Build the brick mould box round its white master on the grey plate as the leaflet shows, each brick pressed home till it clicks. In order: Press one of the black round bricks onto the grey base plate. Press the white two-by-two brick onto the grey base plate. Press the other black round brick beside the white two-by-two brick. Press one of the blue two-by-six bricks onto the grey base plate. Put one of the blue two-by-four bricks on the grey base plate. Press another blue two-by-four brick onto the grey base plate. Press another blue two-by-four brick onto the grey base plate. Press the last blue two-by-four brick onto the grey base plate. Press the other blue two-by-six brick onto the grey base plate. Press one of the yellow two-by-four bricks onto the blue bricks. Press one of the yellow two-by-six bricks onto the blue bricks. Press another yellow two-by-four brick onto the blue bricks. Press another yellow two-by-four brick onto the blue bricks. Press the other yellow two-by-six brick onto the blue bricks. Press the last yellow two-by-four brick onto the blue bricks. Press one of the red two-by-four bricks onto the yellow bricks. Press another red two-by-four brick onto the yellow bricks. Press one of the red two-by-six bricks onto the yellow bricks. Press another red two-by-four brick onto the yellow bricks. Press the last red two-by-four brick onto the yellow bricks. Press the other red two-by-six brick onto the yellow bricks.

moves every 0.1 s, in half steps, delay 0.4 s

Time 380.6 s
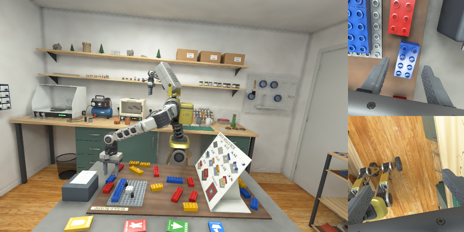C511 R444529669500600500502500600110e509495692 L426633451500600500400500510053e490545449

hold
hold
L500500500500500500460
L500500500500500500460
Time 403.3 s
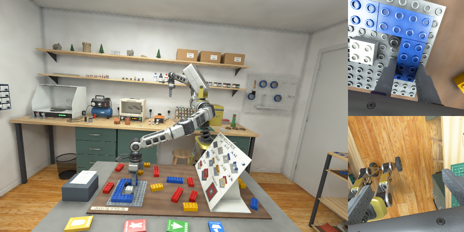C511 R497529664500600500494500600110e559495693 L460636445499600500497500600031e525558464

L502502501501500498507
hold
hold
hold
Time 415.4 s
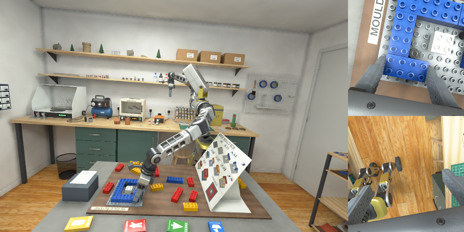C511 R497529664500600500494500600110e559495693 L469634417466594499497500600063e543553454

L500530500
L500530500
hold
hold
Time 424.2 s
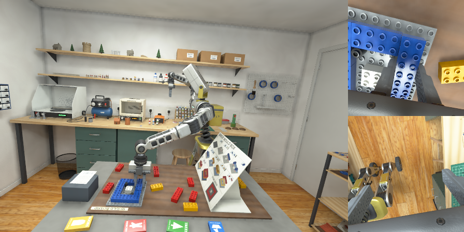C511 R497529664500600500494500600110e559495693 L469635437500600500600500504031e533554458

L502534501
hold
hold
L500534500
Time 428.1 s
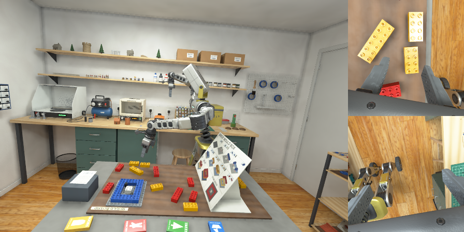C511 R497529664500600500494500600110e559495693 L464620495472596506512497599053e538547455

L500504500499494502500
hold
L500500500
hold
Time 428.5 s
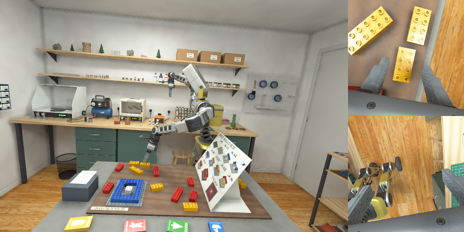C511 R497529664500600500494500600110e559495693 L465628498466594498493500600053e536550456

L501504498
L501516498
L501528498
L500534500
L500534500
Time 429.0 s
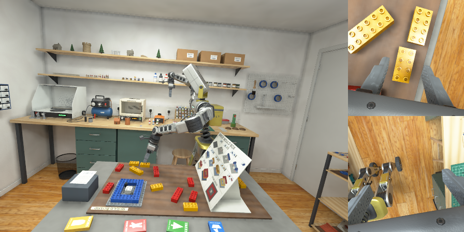C511 R497529664500600500494500600110e559496693 L465628498466594497492500600053e536550456

L500524500
L501514498
L500506500
hold
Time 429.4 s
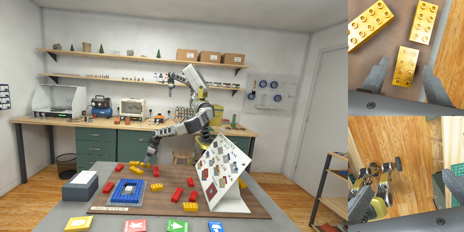C511 R497529664500600500494500600110e559496693 L465635498466594498492500600053e534553457

hold
L500500500500500500460
L500500500500500500460
L500500500500500500460
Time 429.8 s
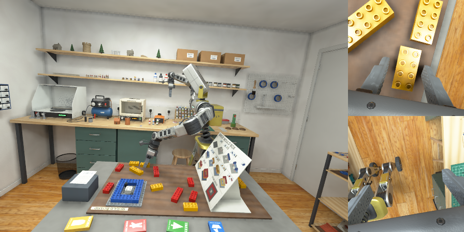C511 R497529664500600500494500600110e559496693 L465637497466594497492500600053e534553458

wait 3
L500476500
L499454498
L495446482500502500500
L489450461
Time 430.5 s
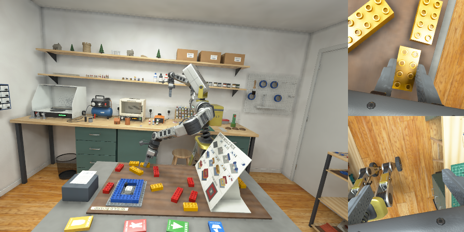C511 R497529664500600500494500600110e559496693 L465637497466594497492500600031e534553458

L477468429
L467488399500502500500
L462494382e510488495
L462492376500502500500
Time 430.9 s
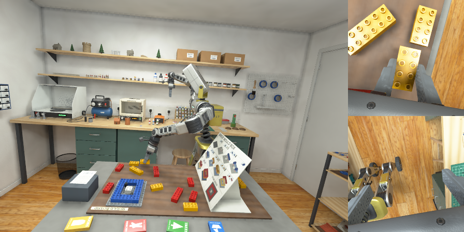C511 R497529664500600500494500600110e559496693 L464627495465594498493500600031e538549455

L461484378
L464482383499504502500
L469490401
L477500422498502499500
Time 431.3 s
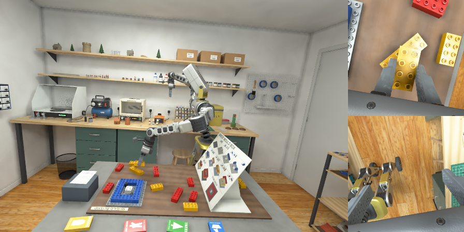C511 R497529664500600500494500600110e559496693 L457624472466594498494499600031e540547454

L486510454
L494514484
L499508496
L500502500
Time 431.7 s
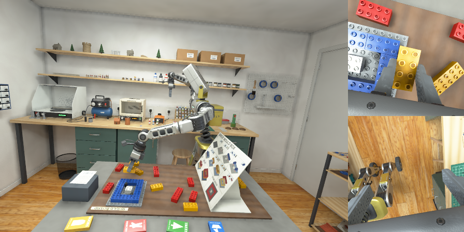C511 R497529664500600500494500600110e559496693 L449621448465594500496499600031e536549456

hold
hold
hold
hold
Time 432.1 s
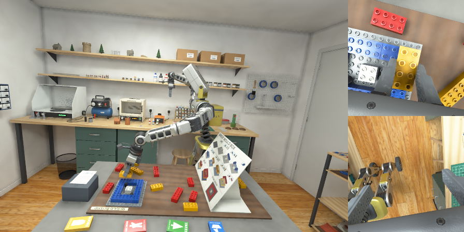C511 R497529664500600500494500600110e559496693 L448623444466594499496500600031e535550457

hold
L499500502
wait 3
L500510500
L500518500
L500522500
L501522498
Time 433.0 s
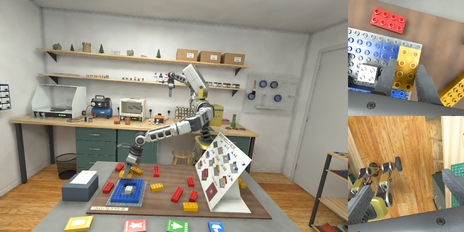C511 R497529664500600500494500600110e559496693 L448623444466594499496500600031e535550457

L501518498
L500512500
L500508500
L500510500
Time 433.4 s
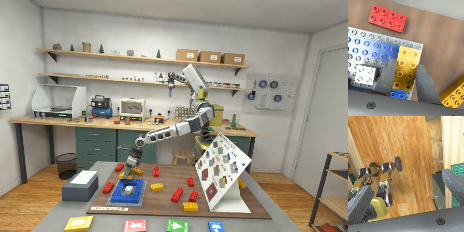C511 R497529664500600500494500600110e559496693 L448627444466594499496500600031e534552458

L500514500
L500520500
L500526500
L502532501
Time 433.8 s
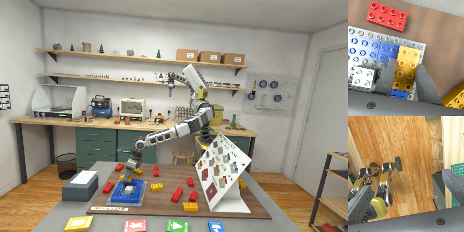C511 R497529664500600500494500600110e559496693 L448629444465594499497500600031e533553458

L502532501501500496500
hold
hold
L502530501
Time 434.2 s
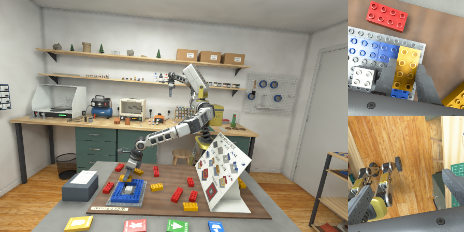C511 R497529664500600500494500600110e559496693 L448630444464593499497500600031e533553458

L502532501
L502534501
L502536501
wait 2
L502522501
L500510500501500498500
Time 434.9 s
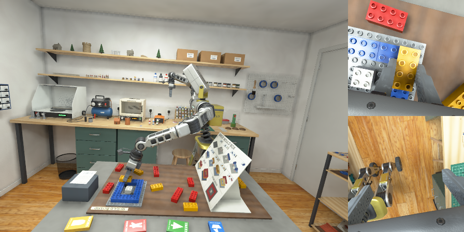C511 R497529665500600500494500600110e559496693 L448630444464593499496500600031e533553458

L500506500
L500502500501500498510
L501502502501500498507
L499502502
hold
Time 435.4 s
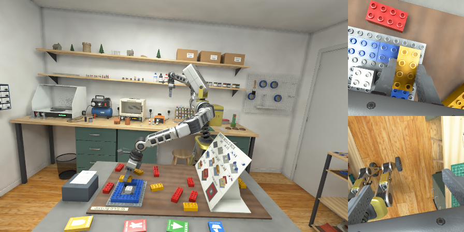C511 R497529664500600500494500600110e559496693 L448630444464593499496500600031e533553458

hold
hold
L500474500
L500452500
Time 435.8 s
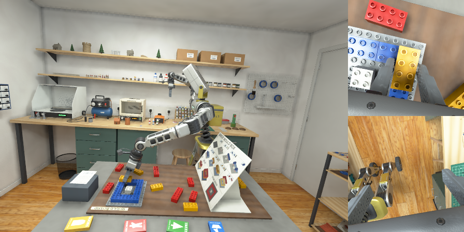C511 R497529664500600500494500600110e559496693 L448630444465594499496500600038e533553458

L501464498
L500490500500500500476
L494502500
L487502500
hold
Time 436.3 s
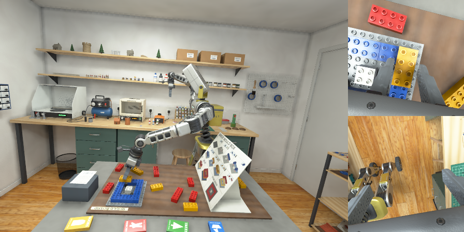C511 R497529664500600500494500600110e559495693 L448624444465594499496500600038e535550457

L498502499
L501504498
L498506499
L498510499
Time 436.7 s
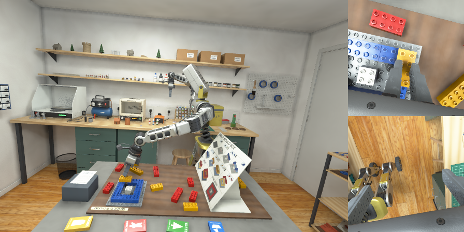C511 R497529664500600500494500600110e559496693 L446624444465594499496500600014e533551458

L500514500
L502516501
L500518500
L500522500
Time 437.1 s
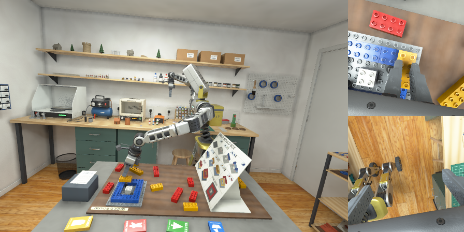C511 R497529664500600500494500600110e559496693 L446625444465594499496500600014e532551458

L502528501
L502530501
L502528501
L502514501
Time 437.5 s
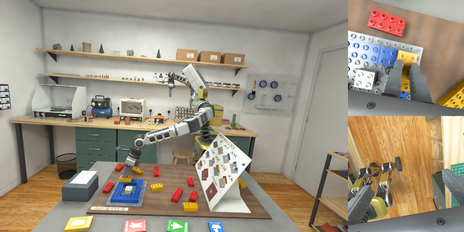C511 R497529664500600500494500600110e559495693 L446627444464593499496500600014e532552458

L502500501
L500486500
L500476500
L502482501e503486497
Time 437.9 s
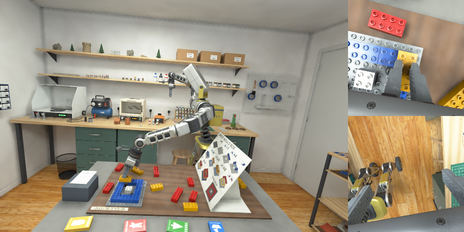C511 R497529664500600500494500600110e559496693 L446627444464593498496500600014e532552458

hold
hold
hold
L513490506499506496539
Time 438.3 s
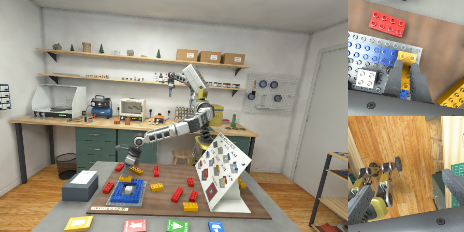C511 R497529664500600500494500600110e559495693 L446623444465594499496500600014e533550458

L533482516498514491500
L562484531499520489500
L586494546498522487500
L598508556499524483500
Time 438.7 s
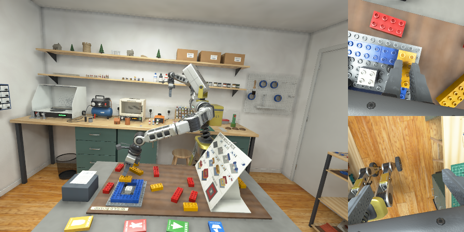C511 R497529664500600500494500600110e559495693 L447623444466594499497500600019e534549457

L595520561500526479500
L580524549500524479500
L561520533499522481500
L540514520500514487500
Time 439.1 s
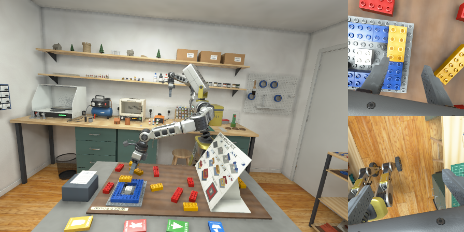C511 R497529664500600500494500600110e559495693 L462621452474597502512501599053e546546452

L522506511500506494500
hold
hold
hold
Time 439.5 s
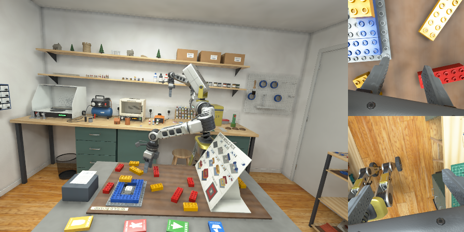C511 R497529664500600500494500600110e559495693 L478625462489599504529499596053e551546450

L499500502
B501500500
B509500498
B523500495
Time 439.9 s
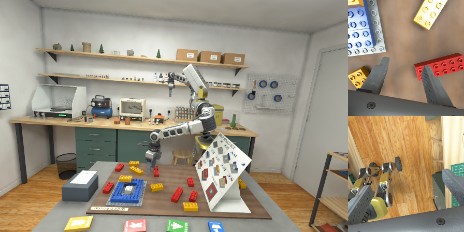C511 R497529664500600500494500600110e559495693 L479625462490599504531499595053e552546450

B538500493
B549500491
B554499489
B553499489
